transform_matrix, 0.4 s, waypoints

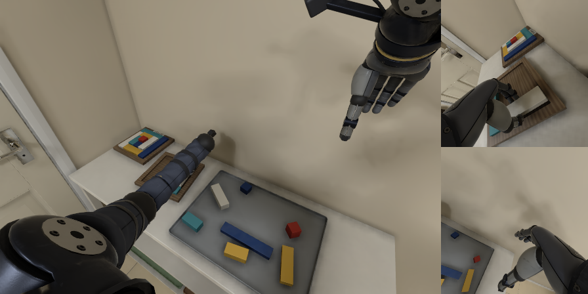R 506 55 1302, 0 0 -100, 100 0 0, 96, tips 15 -12 123, 21 106 124, 4 106 125, -13 107 122, -28 104 102. L 528 549 845, -1 2 -100, 23 -97 -2, 31, tips 15 -24 124, 24 -70 125, 6 -70 125, -10 -43 56, -22 -41 51. Base. Camera 118 52 1492, 62 47 -64, 60 -80 0
right matrix: 0.000 1.000 -0.001 0.506 1.000 0.000 0.000 0.055 0.000 -0.001 -1.000 1.302; gripper: 0.096; thumb: 0.015 -0.012 0.123; index: 0.021 0.106 0.124; middle: 0.004 0.106 0.125; ring: -0.013 0.107 0.122; little: -0.028 0.104 0.102
left matrix: 0.972 0.234 -0.007 0.528 0.234 -0.972 0.015 0.549 -0.003 -0.016 -1.000 0.845; gripper: 0.031; thumb: 0.015 -0.024 0.124; index: 0.024 -0.070 0.125; middle: 0.006 -0.070 0.125; ring: -0.010 -0.043 0.056; little: -0.022 -0.041 0.051
base: 0.000 0.000 0.000

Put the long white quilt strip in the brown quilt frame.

left matrix: 0.973 0.233 -0.006 0.527 0.233 -0.972 0.016 0.549 -0.002 -0.017 -1.000 0.835; gripper: 0.016; thumb: 0.015 -0.035 0.121; index: 0.023 -0.064 0.124; middle: 0.006 -0.065 0.124; ring: -0.010 -0.043 0.055; little: -0.021 -0.041 0.051
